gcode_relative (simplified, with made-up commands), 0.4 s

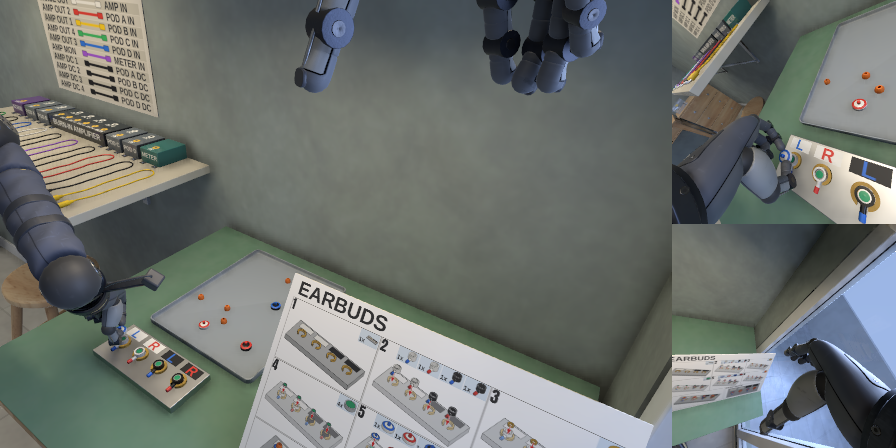R 480 -100 582, 0 0 -100, 100 0 0, 96, tips 15 -12 123, 21 106 124, 4 106 125, -13 107 122, -28 104 102. L 231 373 41, 0 0 -100, -9 -100 0, 8, tips 18 -31 107, 18 -62 108, 7 -44 65, -10 -41 58, -21 -41 52. Base. Camera 350 -301 618, 34 80 -49, 93 -37 6

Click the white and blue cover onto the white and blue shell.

T2 G91 G1 X0.8 Y-0.7 Z-7.1 A0.0 B0.0 C0.0 S0.0
